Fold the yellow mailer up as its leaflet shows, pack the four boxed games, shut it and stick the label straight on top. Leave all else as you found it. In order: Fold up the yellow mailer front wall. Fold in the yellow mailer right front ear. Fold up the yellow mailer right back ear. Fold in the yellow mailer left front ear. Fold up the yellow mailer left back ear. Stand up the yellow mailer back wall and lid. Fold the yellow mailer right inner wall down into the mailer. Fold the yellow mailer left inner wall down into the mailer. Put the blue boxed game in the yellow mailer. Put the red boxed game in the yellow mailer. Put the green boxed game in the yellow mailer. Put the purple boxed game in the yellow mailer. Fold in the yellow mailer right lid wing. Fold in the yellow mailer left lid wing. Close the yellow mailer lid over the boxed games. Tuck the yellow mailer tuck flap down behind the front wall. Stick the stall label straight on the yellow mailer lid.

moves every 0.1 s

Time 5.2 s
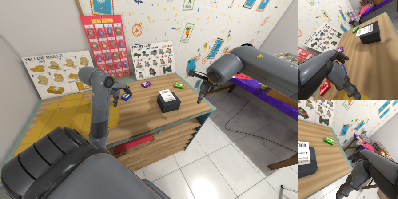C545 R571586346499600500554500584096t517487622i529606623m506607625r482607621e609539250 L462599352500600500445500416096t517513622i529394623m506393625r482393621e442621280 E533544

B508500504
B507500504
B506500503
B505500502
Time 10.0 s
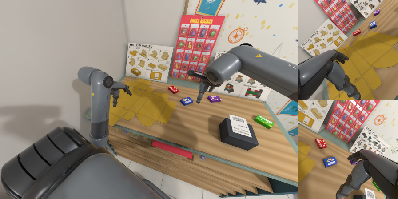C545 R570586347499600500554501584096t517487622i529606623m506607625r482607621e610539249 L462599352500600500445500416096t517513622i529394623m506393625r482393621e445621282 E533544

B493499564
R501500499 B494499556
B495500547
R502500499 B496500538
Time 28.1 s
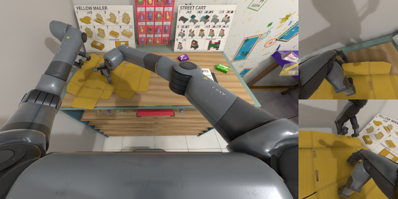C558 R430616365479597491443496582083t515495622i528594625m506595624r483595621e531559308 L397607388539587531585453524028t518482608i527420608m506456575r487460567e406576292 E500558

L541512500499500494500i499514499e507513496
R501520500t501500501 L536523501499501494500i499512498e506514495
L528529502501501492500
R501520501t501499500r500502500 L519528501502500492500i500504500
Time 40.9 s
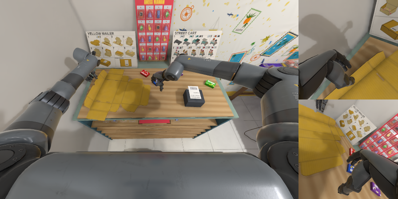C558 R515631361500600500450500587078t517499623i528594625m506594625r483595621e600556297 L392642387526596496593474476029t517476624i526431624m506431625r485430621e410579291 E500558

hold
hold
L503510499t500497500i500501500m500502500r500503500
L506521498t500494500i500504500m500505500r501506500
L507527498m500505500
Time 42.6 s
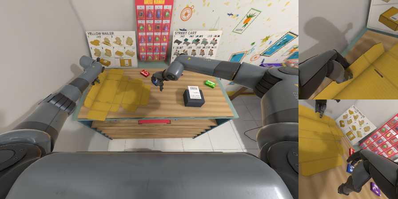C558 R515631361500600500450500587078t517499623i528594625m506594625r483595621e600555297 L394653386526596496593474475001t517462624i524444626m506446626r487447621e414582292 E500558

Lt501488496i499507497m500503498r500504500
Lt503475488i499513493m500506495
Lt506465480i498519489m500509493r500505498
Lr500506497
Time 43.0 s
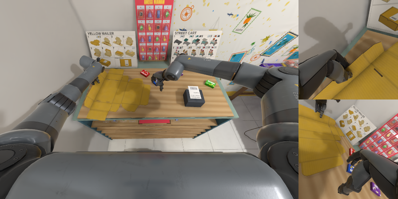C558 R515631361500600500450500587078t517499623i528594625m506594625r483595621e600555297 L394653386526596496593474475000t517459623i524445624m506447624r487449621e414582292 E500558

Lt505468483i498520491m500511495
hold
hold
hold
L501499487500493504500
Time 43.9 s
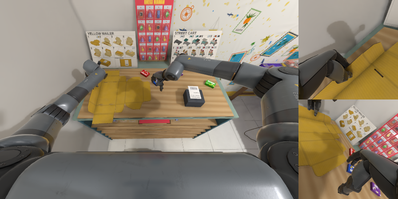C558 R515631362500600500450500587078t517499623i528594625m506594625r483595621e600556297 L395653373513599501599487496000t516459623i524445625m506447624r487449621e407589282 E500558

L500500468498481508500
L500500468498481505500
L502500466499482502500
L505500466499483500500
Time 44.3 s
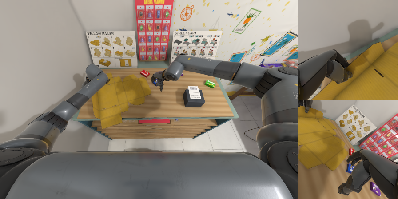C558 R515631361500600500450500587078t517499623i528594625m506594625r483595621e600556296 L394652361504600502598495520000t516459623i524445625m506447624r487449621e405593274 E500558

L509500467499484500500
L514501468499484500500
L517501469500483500500e501510485
L518500472500484500500e487494492
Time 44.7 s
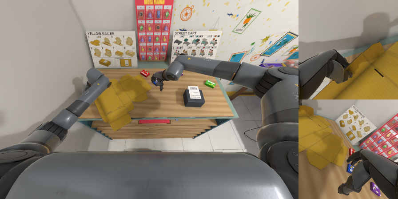C558 R515631361500600500450500587078t517499623i528594625m506594625r483595621e600556297 L400653345504600504589495546000t516459623i524445625m506447624r487449621e405598267 E500558

L517500474499485500500e475478499
L509500483499490500500e481482502
L503500493e493493501
Li498521490m500510495r501507497
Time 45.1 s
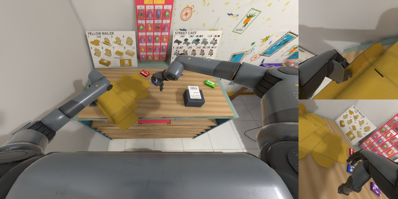C558 R515631361500600500450500586078t517499623i528594625m506594625r483595621e600555297 L405652338503600504581495558000t516459623i524445625m506447624r487449621e398592267 E500558

hold
Lt504475489i499516493m500507497r500505498
L500500500t501491497i500505498m500502499r500501499
Lt500501500i500499500m500499500r500499500
Lt500501500i500499500r500498500
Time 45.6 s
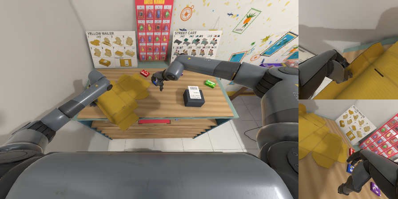C558 R515631361500600500450500587078t517499623i528594625m506594625r483595621e600555297 L405652338503600504581495558000t517460623i524444625m506446625r487449621e398592267 E500558

Lt500501500i500498500m500498500r500498500
Lt500502500i500498500m500498500r500498500
L500500500t500505500i500495500m500494500r499493500
Lt500512500i501490500m500489500r499490500
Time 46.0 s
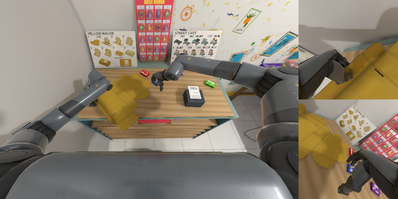C558 R515631361500600500450500587078t517499623i528594625m506594625r483595621e600555297 L405652338503600504581495558005t517463623i525441625m506443625r487445621e398592267 E500558

Lt500513500i501489500m500488500r499486500
Lt500509500i501493500r499491500
Lr499493500
Lr500497500
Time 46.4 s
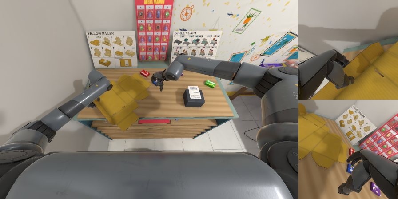C558 R515631361500600500450500587078t517499623i528594625m506594625r483595621e600555297 L405652338503600504581495558028t517475623i526431625m506431625r486432621e398592267 E500558

hold
hold
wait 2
L500497500
L500483500e487480506
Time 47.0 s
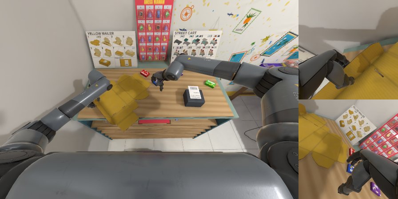C558 R515631361500600500450500587078t517499623i528594625m506594625r483595621e600555297 L405651338504600503581495558028t516475623i526431625m506431625r485430621e398592267 E500558

L502468500500501500500e476461510
L509458500500506500500e476455511
L518456499499512500500e481457511
L525460500499517500500e488463511
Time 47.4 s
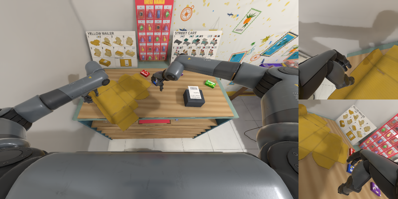C558 R515631361500600500450500587078t517499623i528594625m506594625r483595621e600555297 L410634339503600503588496548028t516475623i526430625m506431625r485430621e388574271 E500558

L526469500499518500500e494473509
L517482500500511499500e497485505
hold
hold
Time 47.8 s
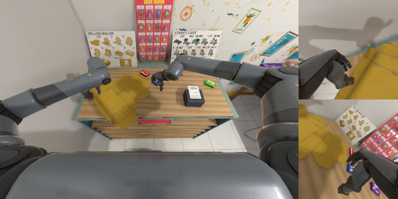C558 R515631361500600500450500587078t517499623i528594625m506594625r483595621e600555297 L416627339504600503593495535028t516475623i526430625m506431625r485430621e386567273 E500558

L500500500499500500500
hold
hold
hold
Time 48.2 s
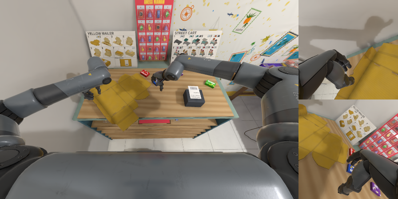C558 R515631361500600500450500587078t517499623i528594625m506594625r483595621e600555297 L416627338504600502594495535028t516475623i526430625m506431625r485430621e387567274 E500558

L500500500500501499500
L502502499499502498500
L505503498498505497500
L509505498496507494500e501505498
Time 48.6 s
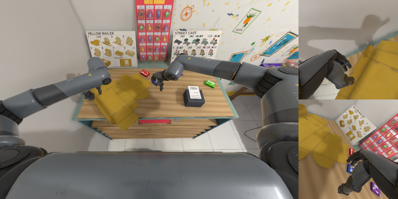C558 R515631361500600500450500587078t517499623i528594625m506594625r483595621e600555297 L418628338508600499595492530028t516475623i526430625m506431625r485430621e387567273 E500558

L511506497495509492500e501508496
L513507496494512491500e501509496
L516507496493515489500e501509496
L518508495493517487500e502511495
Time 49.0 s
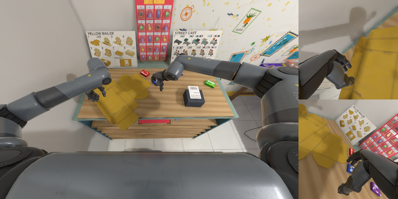C558 R515631361500600500450500587078t517499623i528594625m506594625r483595621e600555297 L425631336522597487597480513028t516475623i526430625m506431625r485430621e387571272 E500558

L520508494493519485500e502512493
L521507493493522484500e502513492
L522506492493524483500e502514491
L521505491495525481500e502514490
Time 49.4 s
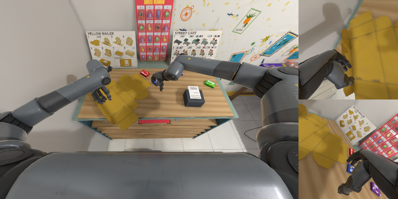C558 R515631361500600500450500587078t517499623i528594625m506594625r483595621e600556297 L433634333536588469591459488028t516475623i526430625m506431625r485430621e388577269 E500558

L521504491496527480500e502515488
L519502491498528480500e503516487
L518501491500529480500e503516486
L515500491502530480500e503516484
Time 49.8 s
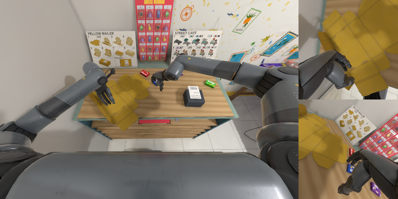C558 R515631361500600500450500587078t517499623i528594625m506594625r483595621e600555297 L443634328543573448557433453028t516475623i526430625m506431625r485430621e389583263 E500558

L513499492505530480500e504516482
L509498492508530480500e504515481
L506498492510530481500e504515479
L502498493513529482500e505515479
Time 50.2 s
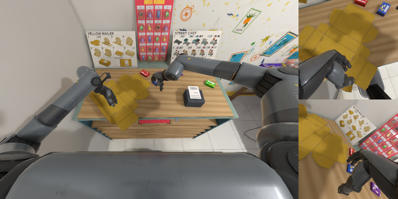C558 R515631361500600500450500587078t517499623i528594625m506594625r483595621e600556297 L446634324538569438509431428028t516475623i526430625m506431625r485430621e391590255 E500558

L498498495515527484500e505514478
L495499496517526486500e505513478
L492499496519525488500e506512478
L489500497520523490500e506510477
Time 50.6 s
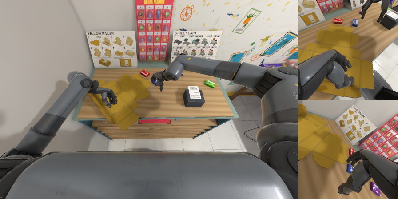C558 R515631361500600500450500587078t517499623i528594625m506594625r483595621e600556297 L443633323530578446467455417028t516475623i526430625m506431625r485430621e393596245 E500558

L487500498521520492500e506509477
L485501499522518494500e506508477
L483502499522517496500e506507478
L482501499521515498500e506506479
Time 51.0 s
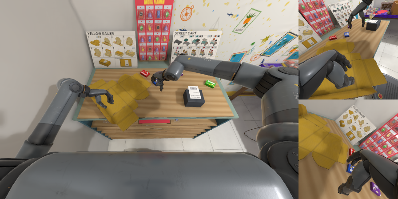C558 R515631361500600500450500587078t517499623i528594625m506594625r483595621e600556297 L436634323525591467442486419028t516475623i526430625m506431625r485430621e396599235 E500558

L481501499520513499500e506505480
L481502499519512501500e506504482
L481502499518510502500e505503483
L482501499517509503500e505502484
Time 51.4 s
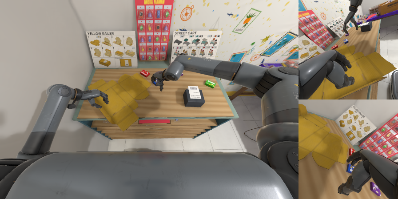C558 R515631361500600500450500587078t517499623i528594625m506594625r483595621e600555297 L427635323520598490430507429028t516475623i526430625m506431625r485430621e398601227 E500558

L482501498515507504500e504501486
L484500498512506504500e504501488
L486500499510505503500
L489500499508503503500
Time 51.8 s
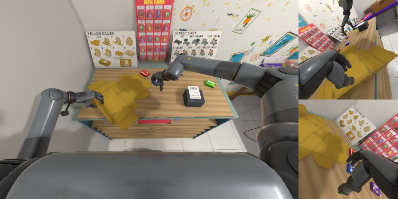C558 R515631361500600500450500587078t517499623i528594625m506594625r483595621e600555297 L420635324514599507424515437028t516475623i526430625m506431625r485430621e400602221 E500558

L492501499506502503500
L494500499504502502500
L497500499502501501500
L499500500501500500500
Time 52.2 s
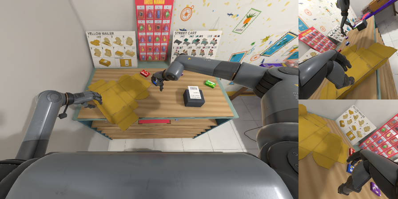C558 R515631361500600500450500587078t517499623i528594625m506594625r483595621e600556297 L418635323512599512422517440028t516475623i526430625m506431625r485430621e401601219 E500558

hold
hold
L495512498502501498500
L491525496504502496500t500497500i500505499m500503499r500503500
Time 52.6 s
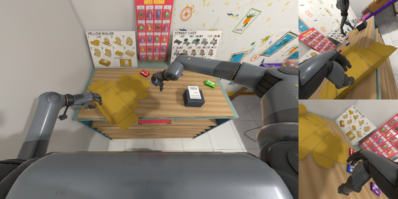C558 R515631361500600500450500587078t517499623i528594625m506594625r483595621e600555297 L417639323514598514422520441028t516475623i526431625m506431625r485430621e401602218 E500558

L494529498503501496500t500495500i499507499m500506499r500506500
L499527502m500505500
L503526504t501500500i500499500m500499500r500504500
L505524504t501493498i500503499m500501499
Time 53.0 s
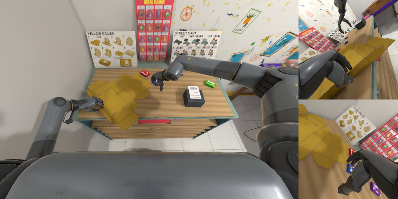C558 R515631361500600500450500587078t517499623i528594625m506594625r483595621e600556297 L417651324517597516422523442020t517472623i525436624m506435624r486436621e404604219 E500558

L504514502t500499500i500501500m500502500
Lt500496499i500502500m500502500
L499500499t501488496i500506498m500504499
Lt500501501i500500501m500501501r500503500
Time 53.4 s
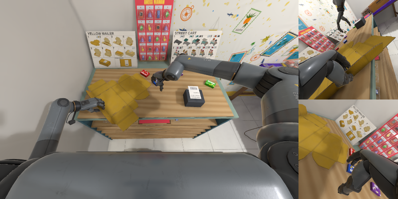C558 R515631361500600500450500587078t517499623i528594625m506594625r483595621e600556297 L417653324517597516422523442007t518463621i525441623m506438624r486437621e405605219 E500558

L500500500t499501502i500502501m500504501r500506500
Lt499509503m500503501
Lt500505501i500505500m500505500r501506500
Li500505500m500506500r501506500
